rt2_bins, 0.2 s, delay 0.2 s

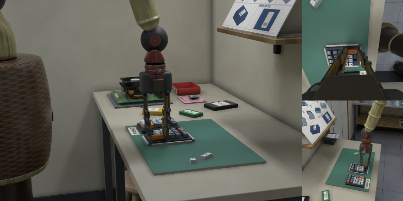R 513 -106 59, 0 0 -100, -100 5 0, 40. Base. Camera 130 -1502 483, 25 94 -23, 96 -26 -3

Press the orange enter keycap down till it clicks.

0 128 129 128 128 128 128 255 128 128 128
